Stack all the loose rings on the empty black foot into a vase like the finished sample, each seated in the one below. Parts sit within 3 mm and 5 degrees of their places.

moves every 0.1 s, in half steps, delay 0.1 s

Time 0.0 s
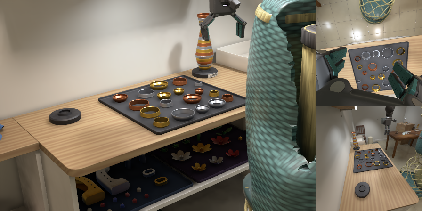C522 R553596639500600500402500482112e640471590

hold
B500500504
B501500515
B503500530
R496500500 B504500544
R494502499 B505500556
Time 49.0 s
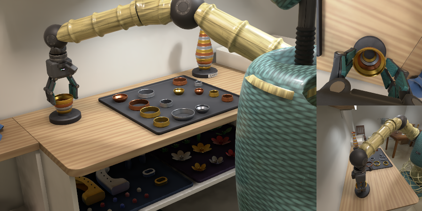C522 R405646646495600507422500438078e522566611

R500502500
hold
hold
R500500500500498500500
hold
hold
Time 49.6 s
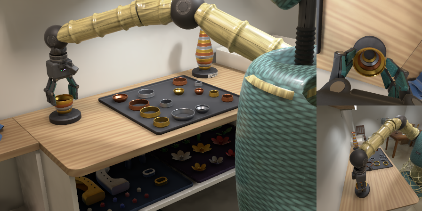C522 R405646647494600507424500436078e523566611

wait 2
R502500501
R503502503
hold
R502500501
hold
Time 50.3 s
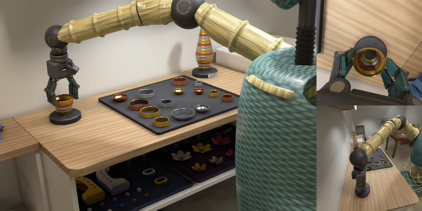C522 R406646647494600507423500436078e523566611

hold
R500500500500500500514
hold
hold
hold
R501492498
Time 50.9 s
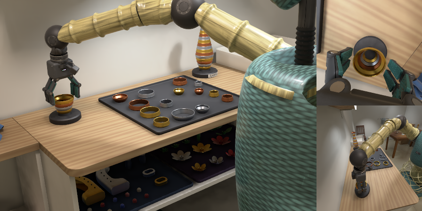C522 R406647647494600507423500436092e523566611

R500478500
R504464500
R516458499
R537462495500496500500e540448514
R567478493500492500500
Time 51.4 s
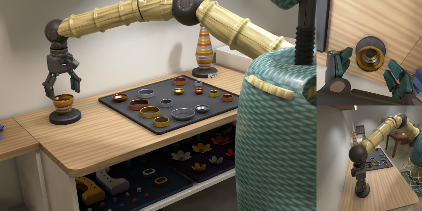C522 R408639647494600507424500435092e527558612

R590492491500488500503
R603498488498486499500
R605498487498484499504
R606502490498484499500
R606506490498482499500e589446528
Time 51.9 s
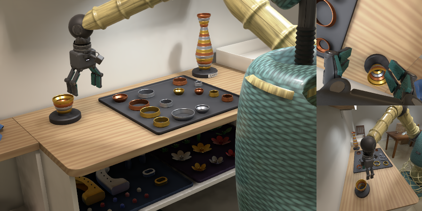C522 R433638644493600507432500427096e550536617

R606512490498480499500e586454529
R605516491499480497500e582460527
R605518491499480497500e580466526
R606522490499480497500e581472524
R604522491501480498500e579476523
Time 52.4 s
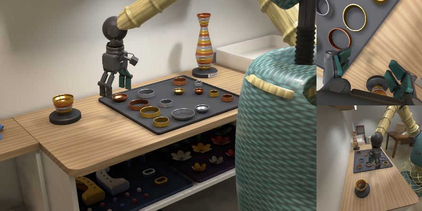C522 R459641642492600505445500416096e569527623

R602522490500478500500e578478523
R602520490498480499500e577482520
R604522491499482497500e579484519
R604522491499482497500
R602520490499482497500
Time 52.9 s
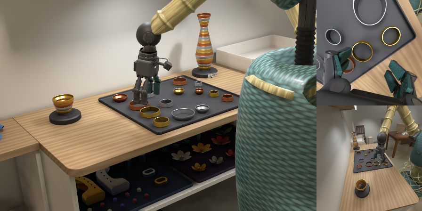C522 R490648638491600504463500407096e595520629

R602520490501484498500
R595518491500488500500
R583518492498492499500e564496510
R560520495499494497500e541502510
R529522498
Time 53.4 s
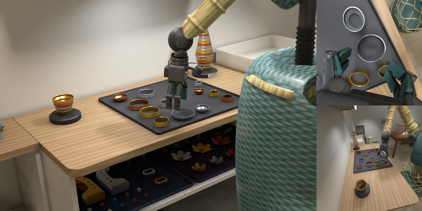C522 R515653636490600502475500403096e612518631

R510518498
R503508499
hold
hold
hold
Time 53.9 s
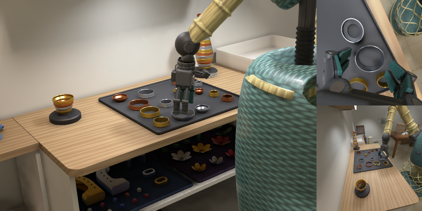C522 R517656636491600502475500403096e612518631

hold
R496506498
R495514496
R495522497
R498524499
